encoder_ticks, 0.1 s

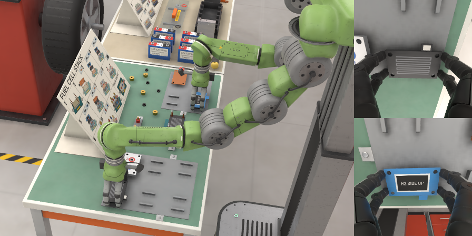R joints 1 -45 76 62 143 113 -128, 384 -200 18, 0 0 -100, 1 -100 0, 92, tips 18 -55 147, 18 53 147, -18 53 147, -18 -55 147. L joints 14 30 11 52 143 114 40, 595 324 18, 0 0 -100, -3 100 0, 92, tips 18 55 147, 18 -53 147, -18 -53 147, -18 54 147. Torso joints 815. Base. Camera 298 1325 1296, 8 -73 -67, -99 -15 5
2056,1533,2908,2754,3676,3336,589,92,18,-55,147,18,53,147,-18,53,147,-18,-55,147,2206,2386,2179,2639,3670,3343,2504,92,18,55,147,18,-53,147,-18,-53,147,-18,54,147,815,0,0,2048

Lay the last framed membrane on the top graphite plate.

2055,1531,2912,2755,3673,3340,588,77,18,-50,148,18,45,148,-18,45,148,-18,-46,148,2206,2386,2179,2639,3670,3344,2504,77,18,50,147,18,-45,148,-18,-44,148,-18,44,147,815,0,0,2048
